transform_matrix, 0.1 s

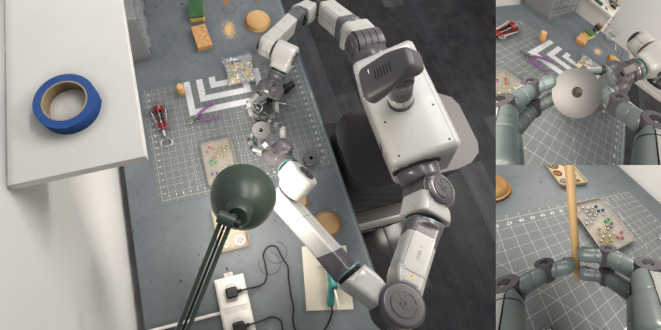R 528 -153 105, 54 61 -58, 83 -48 28, 2, tips 0 -12 129, 12 7 131, -12 7 131. L 540 -55 221, 18 -90 -40, -84 -35 41, 48, tips 0 32 145, 12 -33 147, -12 -33 146. Camera 699 396 1222, -8 -33 -94, -97 23 1
right matrix: 0.110 0.833 0.542 0.528 0.632 -0.479 0.609 -0.153 0.767 0.276 -0.579 0.105; gripper: 0.002; thumb: 0.000 -0.012 0.129; index: 0.012 0.007 0.131; middle: -0.012 0.007 0.131
left matrix: 0.509 -0.843 0.176 0.540 -0.268 -0.349 -0.898 -0.055 0.818 0.410 -0.403 0.221; gripper: 0.048; thumb: 0.000 0.032 0.145; index: 0.012 -0.033 0.147; middle: -0.012 -0.033 0.146

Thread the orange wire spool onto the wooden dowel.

right gripper: 0.000; thumb: 0.000 -0.004 0.124; index: 0.012 0.001 0.128; middle: -0.012 0.001 0.128
left matrix: 0.509 -0.843 0.176 0.539 -0.268 -0.349 -0.898 -0.056 0.818 0.410 -0.403 0.218; gripper: 0.034; thumb: 0.000 0.021 0.143; index: 0.012 -0.020 0.145; middle: -0.012 -0.027 0.145
